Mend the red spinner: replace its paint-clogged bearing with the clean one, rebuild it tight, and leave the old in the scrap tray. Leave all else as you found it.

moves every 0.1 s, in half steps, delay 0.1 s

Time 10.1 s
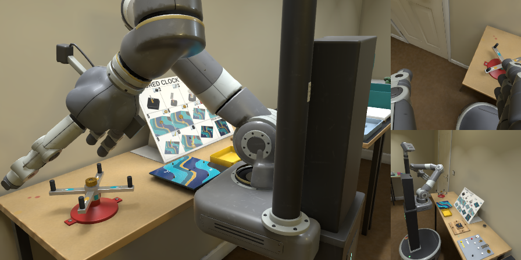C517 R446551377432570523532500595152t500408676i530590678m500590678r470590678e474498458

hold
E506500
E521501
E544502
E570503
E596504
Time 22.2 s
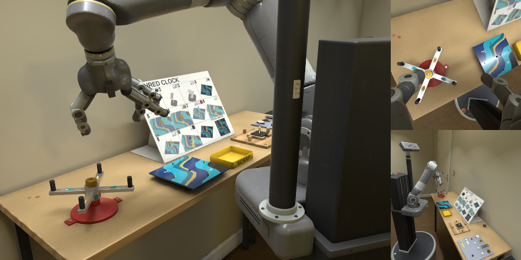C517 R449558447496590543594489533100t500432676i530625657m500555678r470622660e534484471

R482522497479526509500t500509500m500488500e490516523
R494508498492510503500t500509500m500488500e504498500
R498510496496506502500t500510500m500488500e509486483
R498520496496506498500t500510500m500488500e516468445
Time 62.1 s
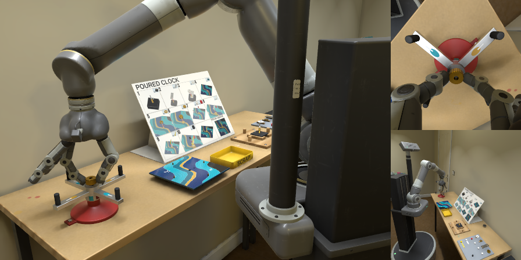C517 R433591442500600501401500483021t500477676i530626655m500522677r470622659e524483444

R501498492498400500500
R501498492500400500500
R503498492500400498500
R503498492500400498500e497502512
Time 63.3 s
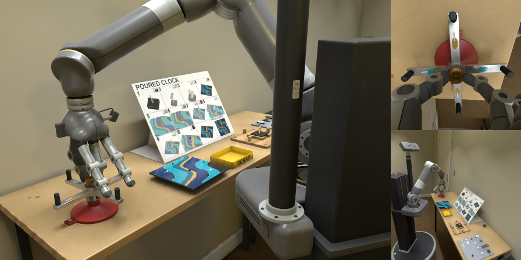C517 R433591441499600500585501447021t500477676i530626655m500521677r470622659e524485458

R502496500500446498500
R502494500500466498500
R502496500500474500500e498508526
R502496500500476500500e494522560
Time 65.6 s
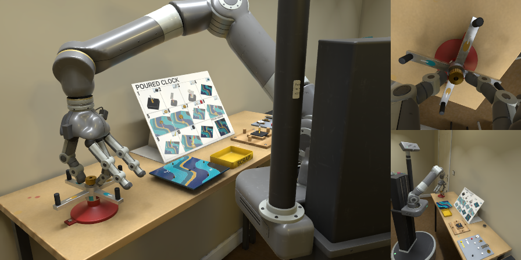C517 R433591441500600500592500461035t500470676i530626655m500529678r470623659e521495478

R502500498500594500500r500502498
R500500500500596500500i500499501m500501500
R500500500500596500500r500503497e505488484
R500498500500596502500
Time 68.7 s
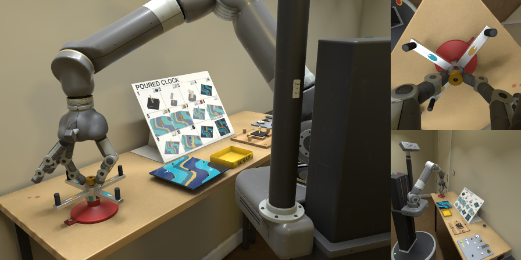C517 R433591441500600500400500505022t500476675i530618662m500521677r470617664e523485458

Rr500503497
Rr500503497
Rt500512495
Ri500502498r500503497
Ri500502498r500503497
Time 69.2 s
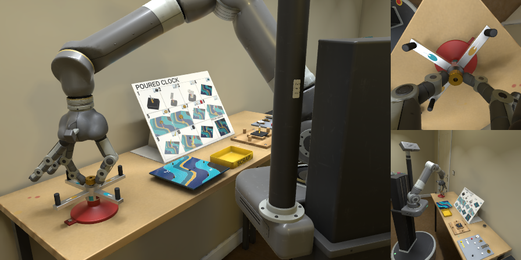C517 R433591441500600500400500505022t500476675i530626655m500521677r470614666e523485458

Ri500502498r500504497
hold
hold
hold
hold
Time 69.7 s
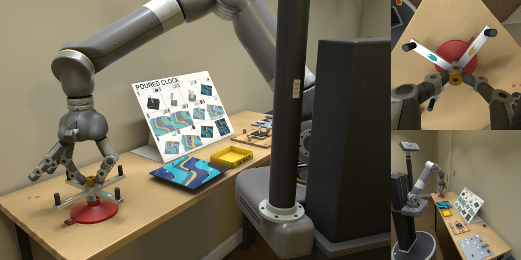C517 R433591441500600500400500505022t500476675i530627655m500521677r470618663e523485458

hold
R502498502
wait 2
R502498502500478500500
R502498502500450500500
R502498502500428500500e501508522
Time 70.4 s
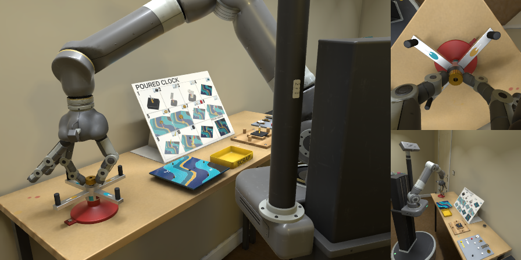C517 R433591441500600500400500492022t500476675i530627655m500521677r470618663e523485459

R502498502500412500500
R500498502500404500500
R500498502500402500500
R500496502500402500500
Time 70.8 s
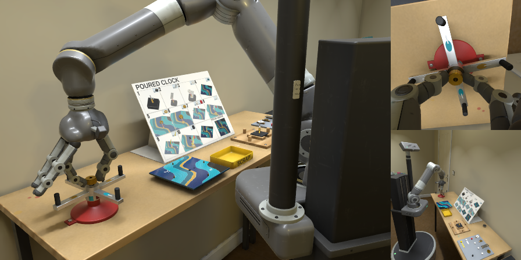C517 R433591441500600500435500424022t500476675i530627655m500521677r470618663e523488465

R500498502500402500500
R500498500500402500500
R500500500502404500500
R500500500502404500500
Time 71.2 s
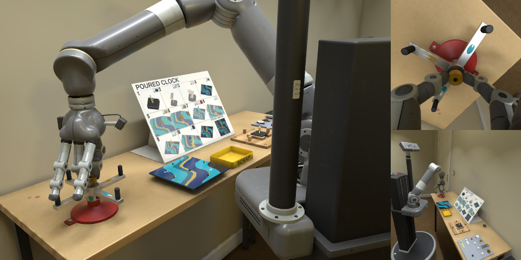C517 R434591441500600500505500400022t500476675i530627655m500521677r470618663e523490470

R500500500500402500500
R498498500500402500500
R500498500500406500500e492516528
R500498500500412500500
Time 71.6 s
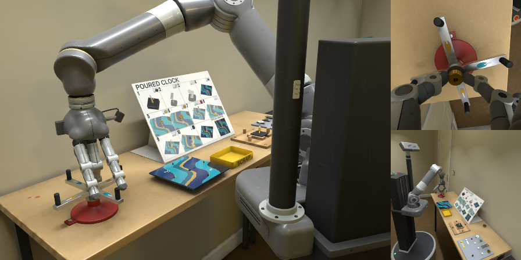C517 R434591441500600500572500431022t500476675i530627654m500521677r470618663e522492475

R500498500500422500500
R500496498500436500500
R500496500500448500500
R500496500500460500500
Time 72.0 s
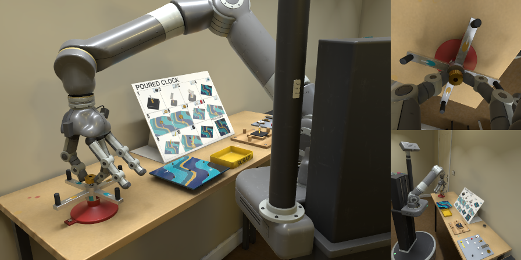C517 R433590442500600500597500476022t500476675i530627654m500521677r470618663e522495479

R500498498500472500500
R500498498500486500500
hold
hold
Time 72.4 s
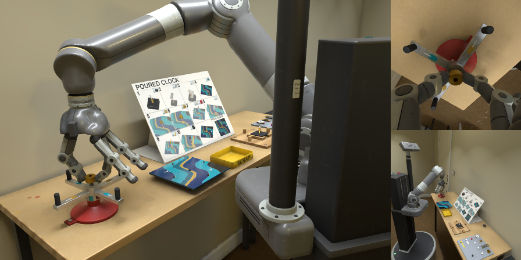C517 R434590441500600500599500489022t500476675i530627654m500521677r470618663e521495479

R500490500500516500500
R502480500500528500500
R514476501500526500500
R528476504500520500500
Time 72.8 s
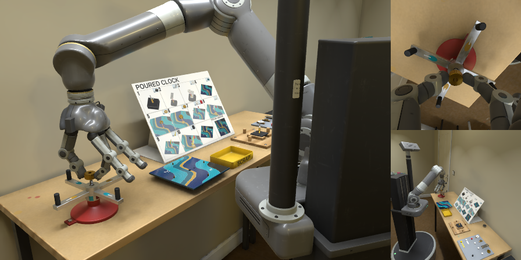C517 R434587441500600500597500476022t500476675i530627654m500521677r470618663e522494478

R552476507500516500500
R576480509500514500500
R591488514500516498500e583458493
R593496516500516498500
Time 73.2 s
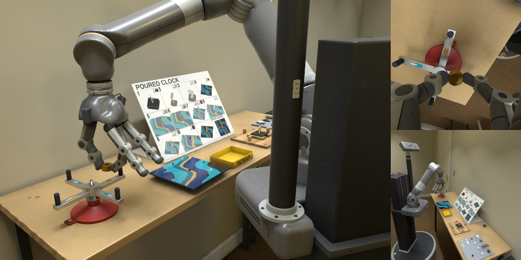C517 R450582443499600500593501462022t500476675i530627654m500521677r470618663e539484476

R585500514500514498500
R577500511500512498500e577464459
R567500516500516498500e570464442
R550502539500528498500e555476457
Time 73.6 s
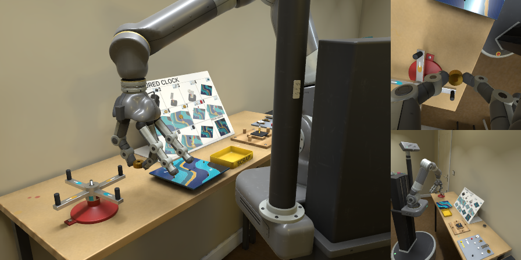C517 R467583447499600501587501451022t500476675i530627654m500521677r470618663e557475466

R530508556498538498500
R502528554498536498500
R481548541500526500500
R474560526500516500500
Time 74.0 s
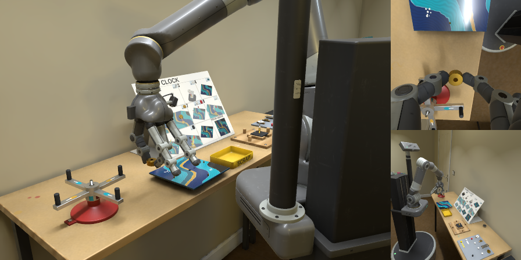C517 R469589457500600500572500431022t500476675i530627654m500521677r470618663e557476468

R476564523500512500500
R477564521500512500500e452524533
R479560517502510500500
R487554509502506500500
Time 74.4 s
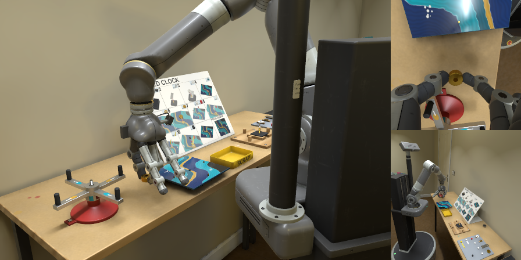C517 R464603462501600500566499424022t500476675i530627654m500521677r470618663e546481477

R498546504
R500532502
R500520500
hold
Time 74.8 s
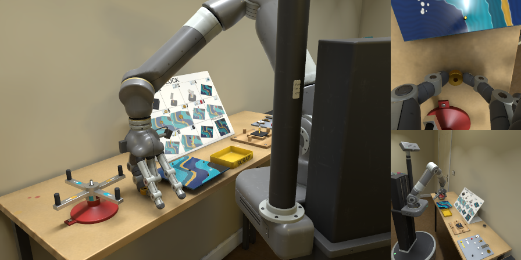C517 R464611463500600500565500424022t500476675i530627654m500521677r470618663e542484480

Rt500509497r500503497
R500506500m500483494
hold
Rt500507498m500488496r500503498
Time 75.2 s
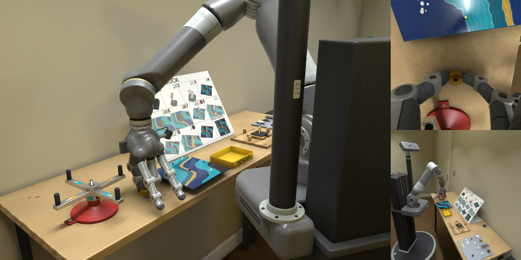C517 R464611463500600500565500424022t500476675i530627654m500521677r470617664e542484480

Rt500502499m500496499r500502498
R500504500t500499500i500501500m500501500r500501499
Rt500498500m500502500
Rt500497500m500503500r500498502
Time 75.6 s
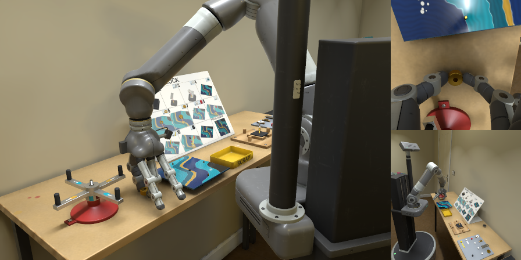C517 R464611463500600500565500424024t500475674i530627654m500522677r470618662e542484480

Rt500495500m500505500r500499501
Rt500487501i500499501m500513501r500503497
Rt500485502i500498502m500515502r500505495
Rt500484502m500515502r500505496
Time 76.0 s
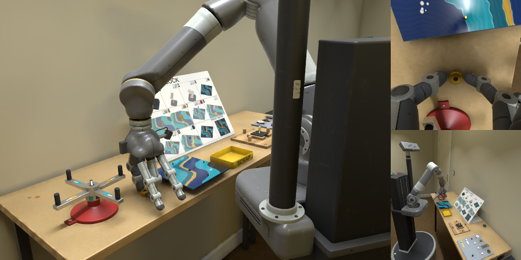C517 R464611463500600500565500424035t500469674i530627655m500528677r470617664e542484480

R500496500t500487502i500498502m500513502
R500482500500502502500r500505496
R498464498500512502500t500499500m500499500r500505496
R494446494498532504500t500510498i500496504m500484497r500501499
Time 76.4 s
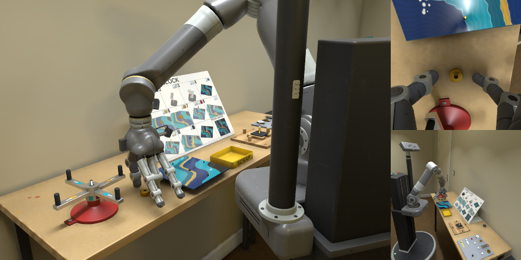C517 R463607462499600500562501421061t500456676i530625657m500541679r470622659e545482477

R485434489495554508500t500503500i500499500m500497500r500502498
R481424485493572510500t500505500i500501499m500499500
R477424480491584509500t500503500i500501499m500496500
R475436480489592509500t500502500i500501499m500501500
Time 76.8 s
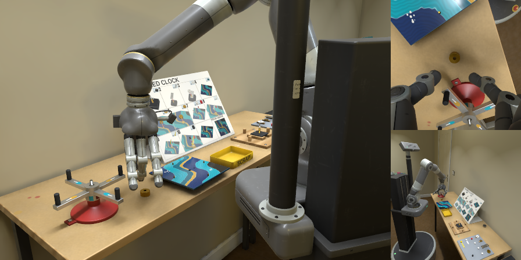C517 R460593460493600498522500402049t500461676i530624657m500534678r470622660e550477469

R475454480485592509500t500501500r500504496
R475466482483592511500
R475476482481592511500m500501500r500504496
R477484480479592509500
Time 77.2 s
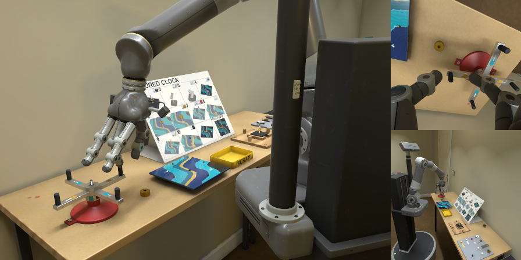C517 R454583455483598496452488413048t500463676i530624657m500534678r470622660e555473457

R477490482477590509500r500503497
R475494482475588508500
R475496482474586506500
R477498482470586506500
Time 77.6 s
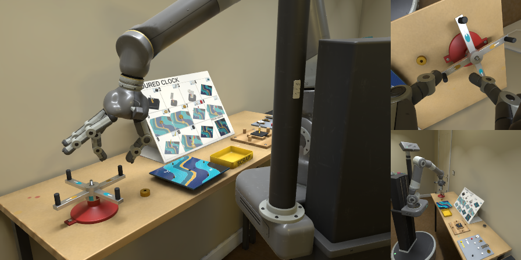C517 R447580451472596494407472476048t500463676i530624657m500534678r470621660e556472451

R477500482469586508500r500503497
R477500480467584508500
R477500480466582506500
R477500482464582504500r500503497
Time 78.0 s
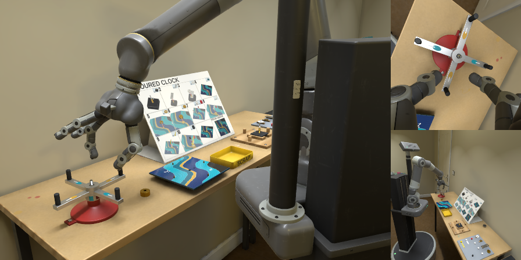C517 R442580447463592492416470545048t500463676i530624657m500534678r470620661e556472449

R475500482462582506500
R475506482460580505500r500503497
R479510483460574503500r500503497
R483514487468558504500r500503497
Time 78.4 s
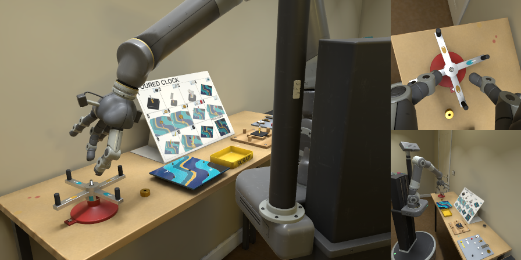C517 R436581443454588490460490591048t500463676i530624657m500534678r470618663e554472448

R489514491478538503500r500503497
R494508496488520501500r500504497
hold
hold
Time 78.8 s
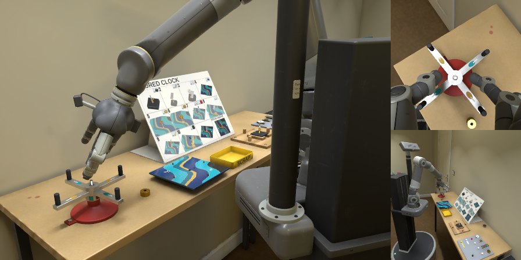C517 R434583442451587489478500598048t500463676i530624657m500534678r470618663e553472449

Rr500505496
R500502500r500505495
R500512500t500503500i500499501m500494499r500503497
R502522500t500501500i500501500m500499500r500503497
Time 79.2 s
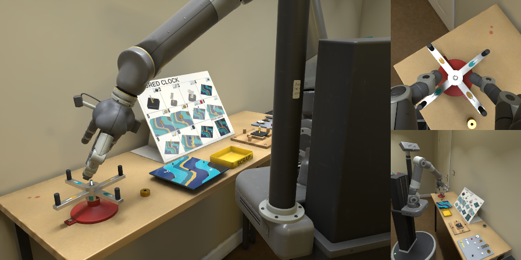C517 R434584441451587489478500598046t500463676i530624657m500533678r470623658e552472449

R500532500t500505499i500498502m500493499r500499501
R500536500t500500501i500501500m500502501r500501499
R500536502
R500530502t500498501
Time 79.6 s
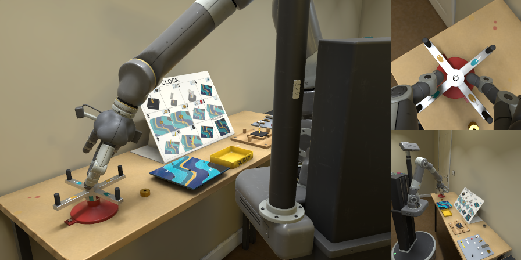C517 R434592442451587489478500598044t500465676i530625657m500532678r470624657e548474452

R502526500
R502522500
hold
hold
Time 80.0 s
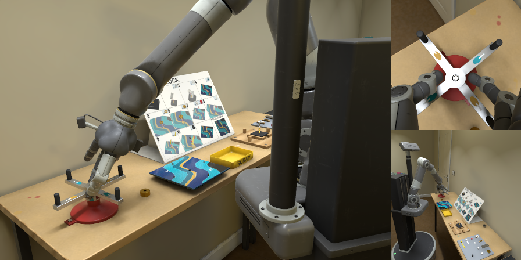C517 R435597442451587489478500598046t500464676i530624658m500533678r470625657e545475454

R500500500
hold
R500500500t500505500m500495500
Rt500506500
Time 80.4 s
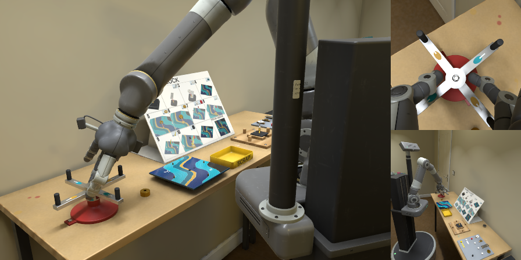C517 R434597442451587489478500598044t500465676i530624658m500532678r470625657e545475454

Rt500506500m500494500
Rt500506500m500494500
Rt500506500m500499500
Rt500507498i500499500m500490497r500498502
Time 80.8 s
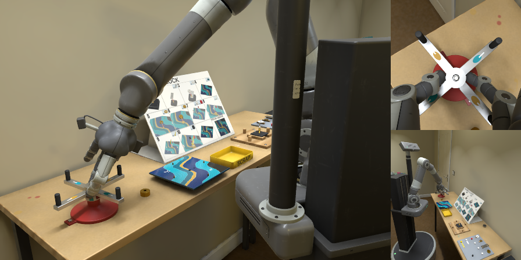C517 R435597442451587489478500598033t500471677i530624658m500528679r470625657e545475454

Rt500512495i500496503m500480492r500493506
Rt500517493i500493506m500471488r500493506
Ri500493505m500472489r500492506
Rt500517494i500494504m500471489r500492506
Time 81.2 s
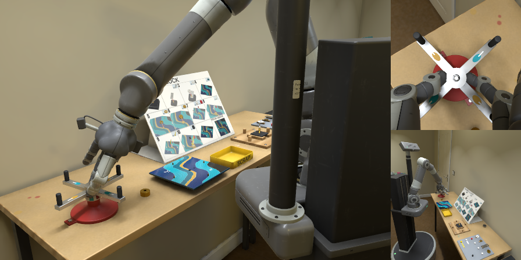C517 R435597442451587489478500598030t500473675i530615665m500526678r470619662e545475454

Ri500495503r500492506
Ri500492505r500492505
Ri500492505r500492505
Ri500508494r500509494
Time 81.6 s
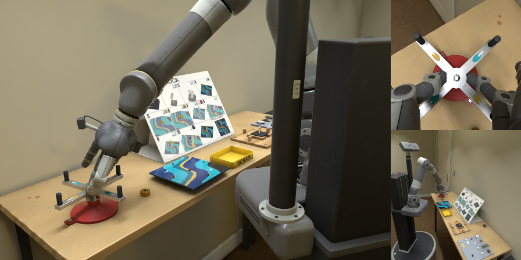C517 R435597442451587489478500598030t500473675i530606671m500526678r470607670e545475454

Ri500510493r500510493
Ri500510493r500510493
Ri500510492r500507494
Ri500510492r500508493
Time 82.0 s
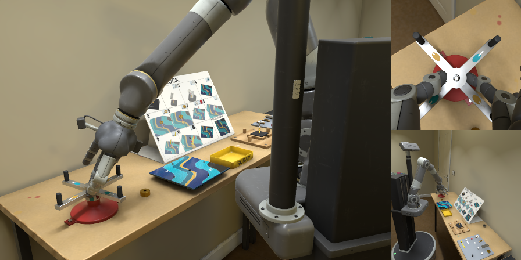C517 R435597442451587489478500598030t500473675i530617663m500526678r470621661e545475454

Ri500509493r500504497
hold
hold
hold
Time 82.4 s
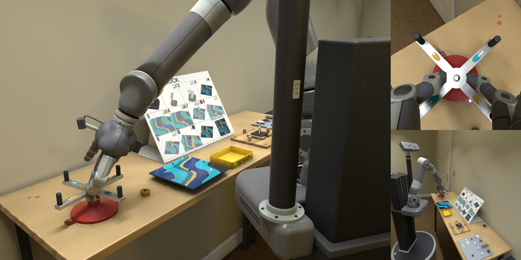C517 R435597442451587489478500598030t500473675i530624657m500526678r470624658e545475454

hold
R500488500
R500476500
R500468500
R500464500
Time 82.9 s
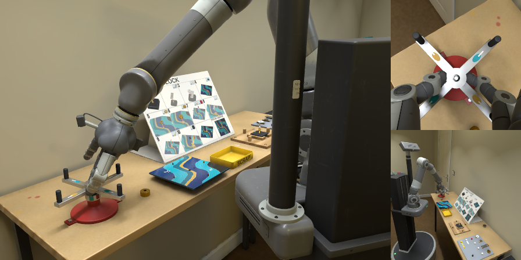C517 R435594442451587489478500598030t500473675i530624657m500526678r470624657e548474452

R502464500
R500466502
R486466507500508500500
R471468514500518498500
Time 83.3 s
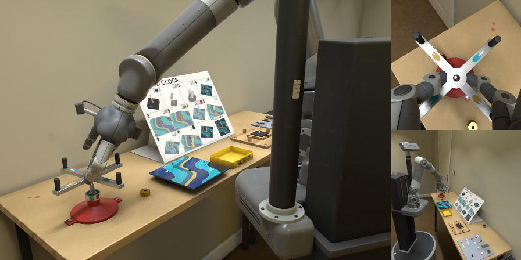C517 R434586442451587490479500598030t500473675i530624657m500526678r470624657e551473449

R459480519500524498500
R450494525500530500500
R446500529500534500500
R446500527500536500500
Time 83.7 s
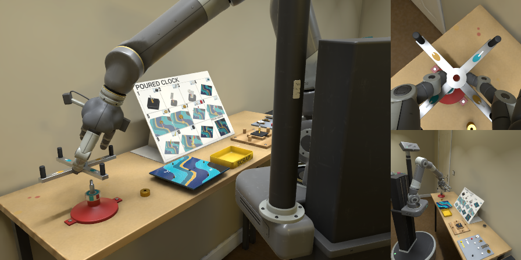C517 R424583447451587499499500600030t500473675i530624657m500526678r470624657e543475450

R446508527502536500500
R446518527502534500500
R450536525500530502500
R459550521502526502500
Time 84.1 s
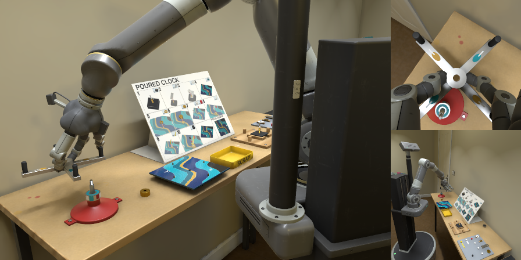C517 R412586454453588512526500597030t500473675i530624657m500526678r470624657e530480448

R467558518502522502500
R473560512502516504500
R483560509502510504500
R496556504
